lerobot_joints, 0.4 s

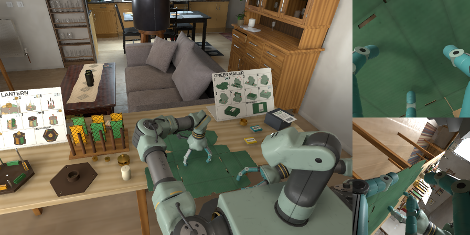R joints 56 71 -80 136 -80 29 126, 332 -104 854, 10 89 -44, 4 43 90, 48, tips 0 -32 146, 27 16 147, -28 16 146. L joints 99 13 -108 83 -111 87 43, 560 34 831, 10 0 -99, 99 1 10, 110, tips 0 63 146, 55 -32 147, -54 -32 147. Torso joints 261. Base. Camera -199 310 1605, 81 -19 -56, -22 -98 1
{"right_j1.pos": 55.8, "right_j2.pos": 70.6, "right_j3.pos": -79.6, "right_j4.pos": 135.7, "right_j5.pos": -80.4, "right_j6.pos": 29.5, "right_j7.pos": 126.0, "right_grip.pos": 34, "right_thumb_x.pos": 0.0, "right_thumb_y.pos": -32.1, "right_thumb_z.pos": 146.4, "right_index_x.pos": 27.5, "right_index_y.pos": 16.1, "right_index_z.pos": 146.6, "right_middle_x.pos": -27.5, "right_middle_y.pos": 15.8, "right_middle_z.pos": 146.4, "left_j1.pos": 98.7, "left_j2.pos": 13.3, "left_j3.pos": -107.7, "left_j4.pos": 83.0, "left_j5.pos": -110.8, "left_j6.pos": 87.5, "left_j7.pos": 43.4, "left_grip.pos": 78, "left_thumb_x.pos": 0.0, "left_thumb_y.pos": 63.3, "left_thumb_z.pos": 146.4, "left_index_x.pos": 54.6, "left_index_y.pos": -31.5, "left_index_z.pos": 146.7, "left_middle_x.pos": -54.4, "left_middle_y.pos": -31.7, "left_middle_z.pos": 146.6, "t1.pos": 260.8, "forward.pos": 0.0, "left.pos": 0.0, "turn_left.pos": 0.0}

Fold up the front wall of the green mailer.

{"right_j1.pos": 47.4, "right_j2.pos": 64.5, "right_j3.pos": -80.3, "right_j4.pos": 130.9, "right_j5.pos": -78.1, "right_j6.pos": 19.4, "right_j7.pos": 122.0, "right_grip.pos": 32, "right_thumb_x.pos": 0.0, "right_thumb_y.pos": -29.8, "right_thumb_z.pos": 147.2, "right_index_x.pos": 26.9, "right_index_y.pos": 15.1, "right_index_z.pos": 146.3, "right_middle_x.pos": -25.9, "right_middle_y.pos": 14.9, "right_middle_z.pos": 147.1, "left_j1.pos": 96.8, "left_j2.pos": 14.3, "left_j3.pos": -108.9, "left_j4.pos": 82.8, "left_j5.pos": -112.2, "left_j6.pos": 86.2, "left_j7.pos": 44.1, "left_grip.pos": 78, "left_thumb_x.pos": 0.0, "left_thumb_y.pos": 63.0, "left_thumb_z.pos": 146.4, "left_index_x.pos": 54.8, "left_index_y.pos": -31.8, "left_index_z.pos": 146.7, "left_middle_x.pos": -54.3, "left_middle_y.pos": -31.8, "left_middle_z.pos": 146.5, "t1.pos": 260.6, "forward.pos": -0.1, "left.pos": 0.0, "turn_left.pos": 0.0}
